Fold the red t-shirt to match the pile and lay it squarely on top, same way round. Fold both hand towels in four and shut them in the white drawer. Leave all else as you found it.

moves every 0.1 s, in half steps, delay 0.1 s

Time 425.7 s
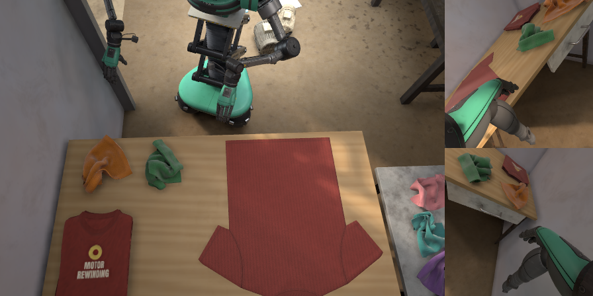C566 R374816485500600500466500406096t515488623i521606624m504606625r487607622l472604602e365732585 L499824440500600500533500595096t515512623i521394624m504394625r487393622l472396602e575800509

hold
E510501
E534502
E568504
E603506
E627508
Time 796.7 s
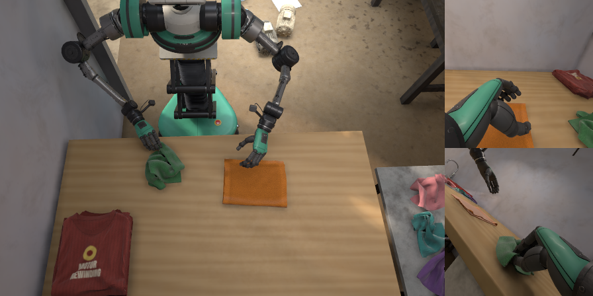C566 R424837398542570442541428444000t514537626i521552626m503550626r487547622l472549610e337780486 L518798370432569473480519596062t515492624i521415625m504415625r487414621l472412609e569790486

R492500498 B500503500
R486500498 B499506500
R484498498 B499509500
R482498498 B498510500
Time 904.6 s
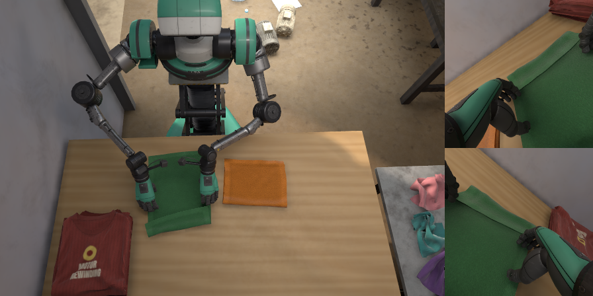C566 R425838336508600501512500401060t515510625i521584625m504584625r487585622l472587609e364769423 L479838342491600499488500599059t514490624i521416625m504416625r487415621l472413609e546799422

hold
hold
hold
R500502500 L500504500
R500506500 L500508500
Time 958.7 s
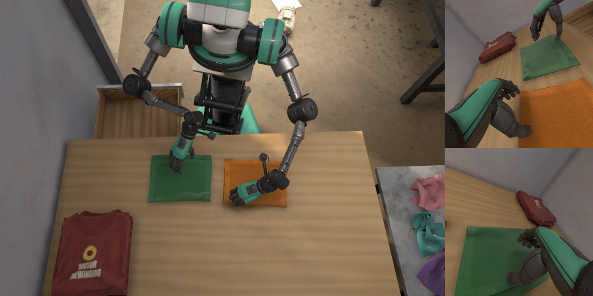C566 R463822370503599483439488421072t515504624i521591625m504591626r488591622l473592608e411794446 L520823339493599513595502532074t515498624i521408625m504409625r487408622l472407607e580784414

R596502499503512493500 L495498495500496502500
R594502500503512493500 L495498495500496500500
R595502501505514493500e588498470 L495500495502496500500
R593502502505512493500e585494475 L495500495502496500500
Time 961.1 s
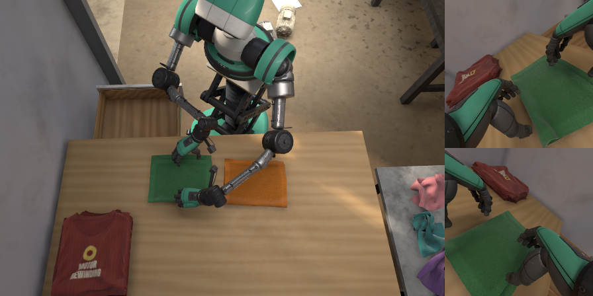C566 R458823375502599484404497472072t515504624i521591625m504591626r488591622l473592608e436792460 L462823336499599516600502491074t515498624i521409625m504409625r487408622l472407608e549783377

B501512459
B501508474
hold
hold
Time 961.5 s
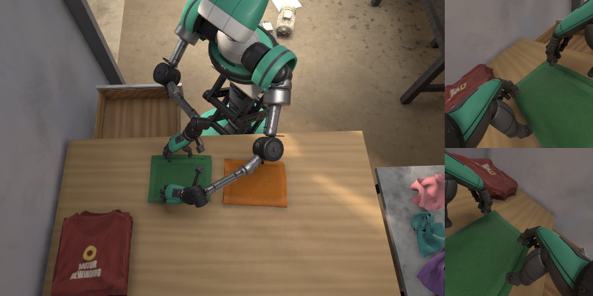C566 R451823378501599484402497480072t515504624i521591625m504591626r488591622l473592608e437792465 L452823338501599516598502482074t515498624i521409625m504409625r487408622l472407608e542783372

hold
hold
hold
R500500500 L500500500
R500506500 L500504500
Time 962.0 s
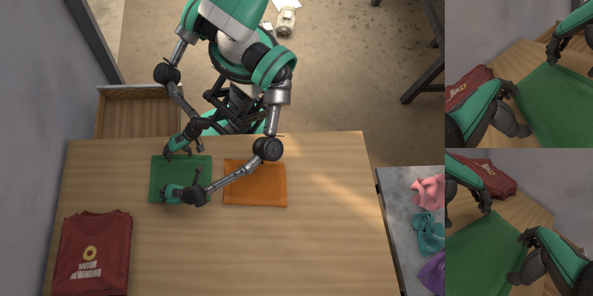C566 R451823378501599484402497480072t515504624i521591625m504591626r488591622l473592608e436792465 L452823338500599516598502483074t515498624i521409625m504409625r487408622l472407608e542783372

R500512500e496494499 L500512503
R500520497500502500500e493492498 L497520506500502500500
R499524496e496492499 L497524506
R500530497e501502501 L497528506500502500500
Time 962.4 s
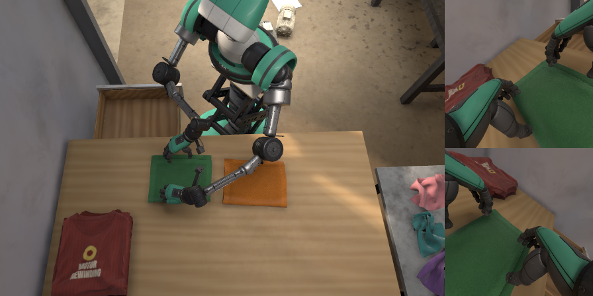C566 R451826378500599484402497481072t515504624i521591625m504591626r488591622l473592608e436792464 L452827339501599516598502482074t515498624i521409625m504409625r487408622l472407608e542785373

R500528497500502500500e504504501 L498528507
R501530499e503504500 L497530508500502500500
R501528496e501500499 L497526506
R499530496500502500500e500498497 L497528506500502500500
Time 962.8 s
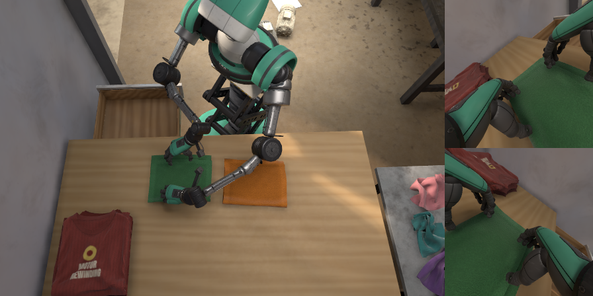C566 R452832377500599484402497482072t515504624i521591625m504591626r488591622l473592608e436792464 L451832340501599516598502481074t515498624i521409625m504409625r487408622l472407608e541787374

R500528497e500496497 L498528507
R500522497e499494496 L498524507
R500514497e497492497 L499514504
R500508500e497496497 L499508501
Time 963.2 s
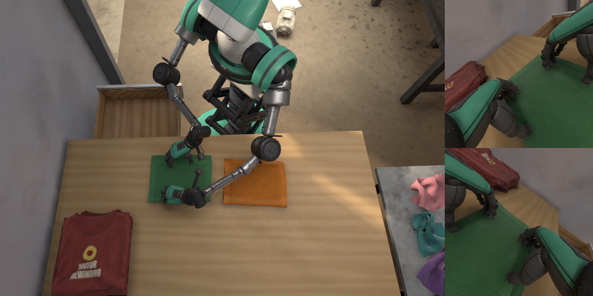C566 R451837376500599484402497483072t515504624i521591625m504591626r488591622l473592608e436791464 L451837341501599516598502480074t515498624i521409625m504409625r487408622l472407608e541788375

hold
L500500500500502500500
hold
hold
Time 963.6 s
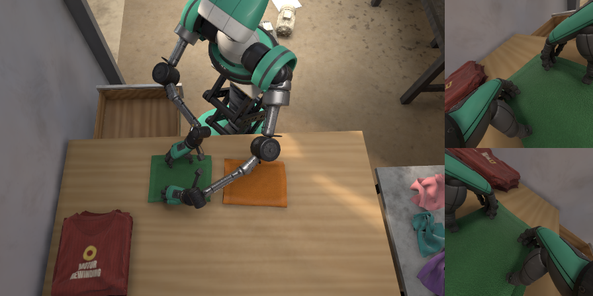C566 R451837376500599484402497483072t515504624i521591625m504591626r488591622l473592608e436791464 L451838341501599516598502479074t515498624i521409625m504409625r487408622l472407608e541788375

R500500500
R500502500
R501504499 L500502500
R501506499 L500504500
R501506499 L501504501
R500508500 L501502501
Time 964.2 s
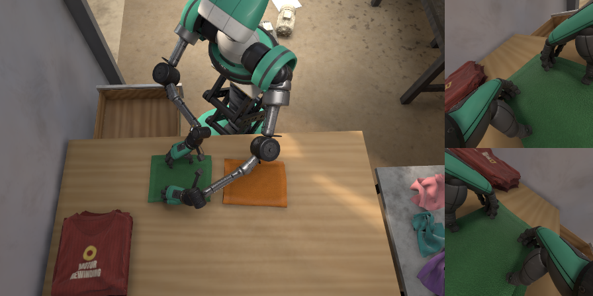C566 R451839376500599484402497483072t515504624i521591625m504591626r488591622l473592608e436791464 L451838341501599516598502479074t515498624i521409625m504409625r487408622l472407608e540789375

R500506500 L501502501
R500506500 L499504501
R499506499 L499504501
R500508497
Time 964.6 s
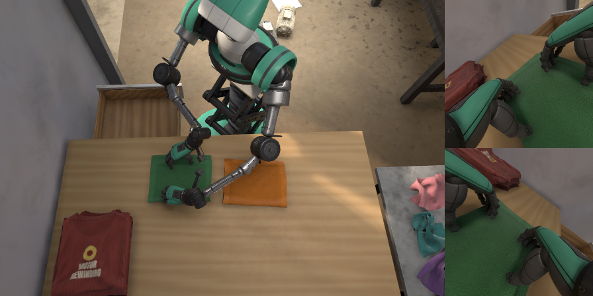C566 R452840376500599484402497483072t514504624i521591625m504591626r488591622l473592608e437792464 L451839341501599516598502479074t515498624i521409625m504409625r487408622l472407608e540789375

R500508497t501499500 L501504501t500499500
R500506500
Rm501500500r500500499 L500504500
L500504500
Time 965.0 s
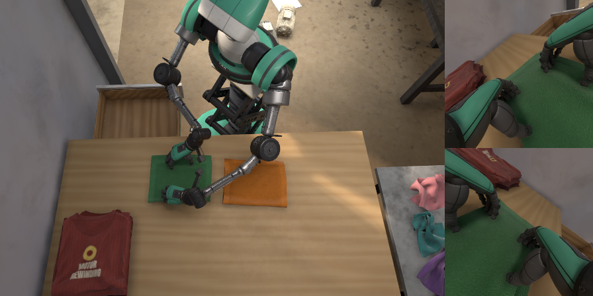C566 R452840376500599484402497482072t514503624i521591625m504591625r488591622l473592608e437792464 L451839342501599516598502479073t515497624i521409625m504409625r487408622l472407608e541789375

R499506499 L500506500
Rr499501500
Rt502499501 Lt501499501m500501501r500501500
hold
hold
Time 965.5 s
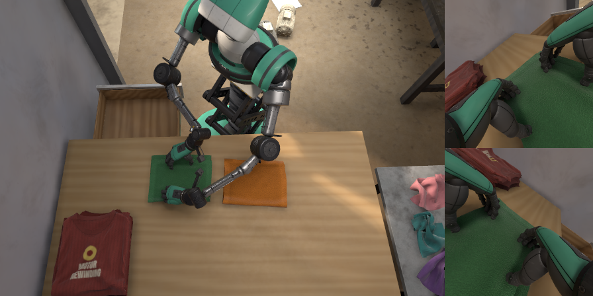C566 R451840376500599484402497482073t514503625i521591625m504590625r487591621l473592608e437792464 L451840342501599516598502479073t515498625i521409625m504409625r487408622l472407608e540789375

Rm500501500 Lt501499500
Ri500499500m500499500r500498500l500499501 Lt501500500i500502500r500503500l500502501
R501508499t501504500i500496500m500498500r500494500l500495501 L500506500t501495500i500504500m500502499r500507500l500506501
Rt501510500i500494500m500497500 Lt501490500i500507500m500503499
Rt501512500i499493500m500496500l500497500 L500508500r500505500l500504500
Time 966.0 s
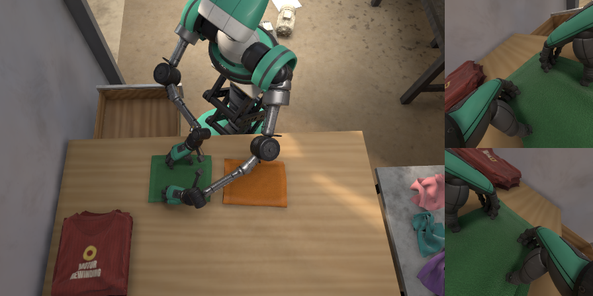C566 R452840376500599484402497482066t515507625i521586625m504589625r487587621l473587609e437792464 L451840342501599516598502479065t516493625i521415625m504411625r488414622l472413609e540789375

Rt501509500m500496500r500496500l500497500 Lt500494500i500504500m500503500r500505500l500504500
Rt500505500i500497500m500496500r500494500l500496500 L500508500i500503500m500504501r500506500l500505500
Ri500498500m500496500r500493500l500495500 Lt499498500
Rt500502499m500496500l500496500 Lm500503500r500505500l500503500
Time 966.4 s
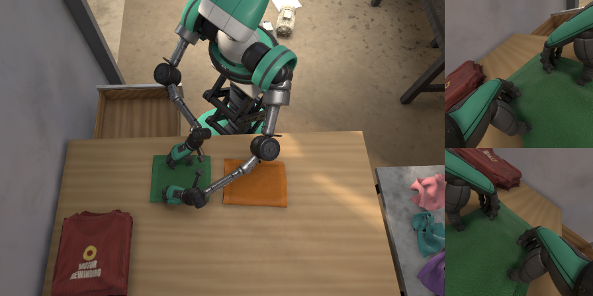C566 R452840376500599484402497482059t515510625i521583625m504585625r487582621l473583609e437792464 L451840342501599516598502479060t516492625i521418625m504415625r488418622l472418609e540789375

R497508500t500501499i500499500
Rt499500500i500501500m500500501r500500501l500502501 Lt500499500i500498500m501500500r499500500l500499501
R497508500t500497500i500504500m500503500r500506501l500504501 Lt500501500i500495501m500497501r500495500l500493501
Rt500496500i500506500m500505500r500509500l500509499 Lt500503499i500494500m500496500r500492500l501493500
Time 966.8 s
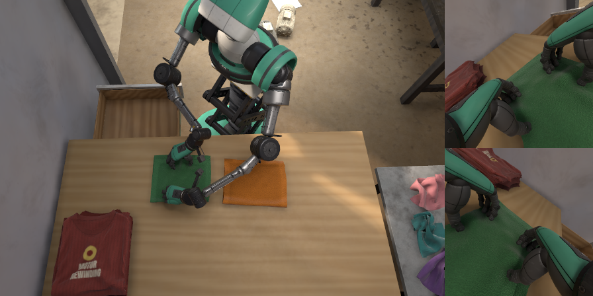C566 R452840376500599484402497482059t515509624i521583625m504584625r487581622l473584610e437792464 L451840342501599516598502479061t516492625i521416626m504415625r488418622l472416610e540789375

Rt499495500i500506500m500506500r500509500l500505499 Lt499503500i500495500m500496500r500492500
Rt499495500i500504500r500507499 Lt499504500m500496500r500493500l500497499
Rt499495500i500503500m500503501 L500508500
Rt499495500 L501510499r500497499
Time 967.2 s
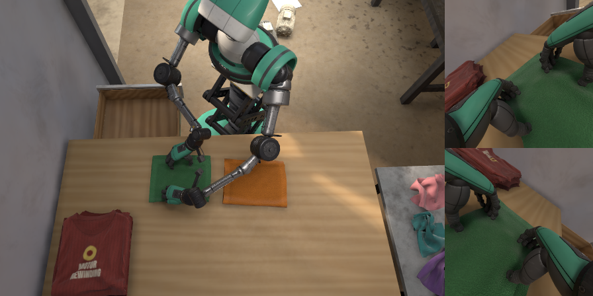C566 R452840376500599484402497483067t515507624i521589625m504589625r487590621l473589609e437792464 L451840342501599516598502479068t515494624i521411626m504411625r488410622l473411609e540789375

Rt499498500i500498500m500499501r500499500 Lt499500500i500502500m500501501r500501500l499500500
Rt500505500i500498500m500499500r500494501l500497500 Lt500494500r500506500l500504500
R499510499t500512500i500495500m500497500 Lt500488500i500505500m500504500l500504500
Rt500518499i500492500m500496500r500495500 Lt500482499i500508500m500505499r500505500l500502499
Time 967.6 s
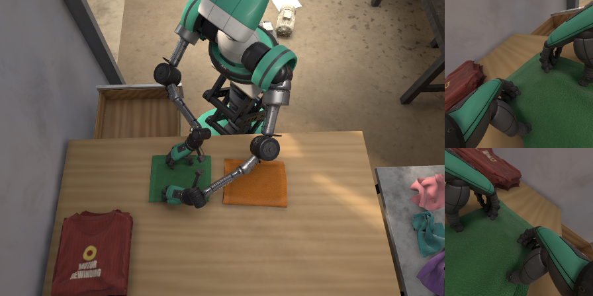C566 R452840376500599484402497482064t516509624i521587625m504588625r488587622l473586609e437792464 L451840342501599515598502479063t516491624i521414626m504412625r488414622l473416611e540789375

Rt500518499i500492500m500495500r500496500l500499500 Lt500483499i500508500m500506500r500505500l499500499
Ri500493500m500494500r500494500l500496500 L500508500i500507500m500507500r500507500l500503498
Ri500495500m500494500r500493500l500495500 L500508500m500506500r500507500l499502499
Rt499500500i500498500r500496500l500498500 Lt500501500i500501500m500503500r500503500l500502500
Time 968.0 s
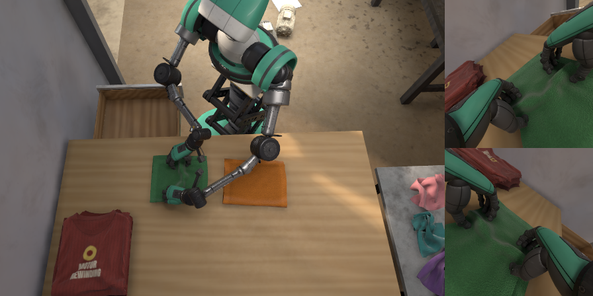C566 R452841376500599484402497482042t516524624i521579626m504583625r488582622l473582609e437792463 L451840342501599516598503479040t516476624i521423626m504419625r488420622l473419609e540789375

Rt499492501i500502500m500499500r499500500l500502500 Lt499508501i500497500m500500501r500498500l500498500
Rt499487501i500504500m500501501r500502500l500503500 Lt499512501i500495500m500498501r500496500l500496500
Rt499486501i500504500r500503500l500503500 Lt499513501
Rt499487500i500503500 Lt499512500r499496500l500498500
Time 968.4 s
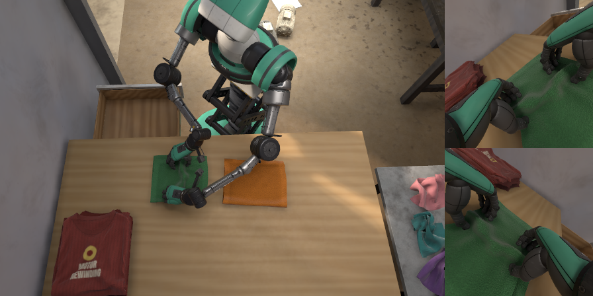C566 R452840376500599484402497483050t516517624i521581626m504582625r488582621l473584609e437792463 L451840342501599516598503479050t515484624i521419626m504419625r488418621l472415609e540789375

Rt499489500i500503500m499501500r500503500 Lt499510500m500498500
Rt498491500 Lm499498500
R499508501t499498500i500501500r500499500l500497500 Lt500502500m500499500r500502500l500503500
Rt500508500i500496500m500498500r500494500l500494500 Lt500493500i500503500m500502500r500507500l500507500
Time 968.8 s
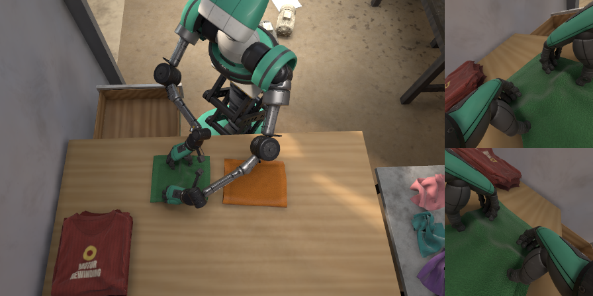C566 R452840376500599484402497482058t516510624i521583625m504583625r488583621l473584609e437792464 L451840342501599516598503479057t515490624i521418626m504418625r487417621l472416609e540789375

R499510501t500515499i500493500m500496500 Lt501486499i500506500m500503500
Rt500520497i500491499m500495499 Lt501480498i499509499m500505500
Rt500518497i500491499m500495499r500496500l500497500 Lt501482498i499508499m500505500r500504500l500502500
Rt500509499m500495500r500494500l500495500 Lt500490498i500506499m500506499r500506500l500505500
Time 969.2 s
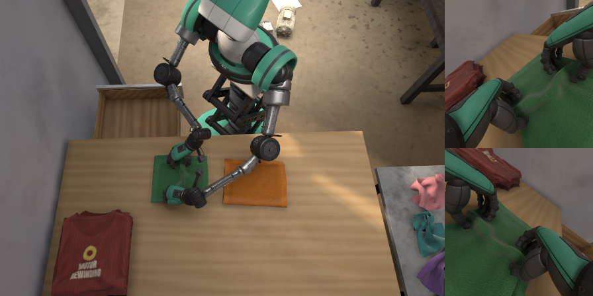C566 R452841376500599484402497482034t516528622i521575625m504578624r488578621l473579609e437792464 L451840342501599516598503479033t516473623i520427625m504422625r487423621l472422609e540789375

R500508500t500502500m500495501r500494500l500495500 Lt500497500m500505500r500506500l500505500
Rt499497501i500499500m500497501r500496500l500498500 L501510499t499503500i500501500m500503500r500503500l500502500
Rt499492502i500502501m500500501r500501500l500502500 Lt499509502i500497501m500500501r500498500l500497500
R500510500t499488502i500504501r500503500l500505500 Lt499512502i500494501m500498501r500496500l500495500
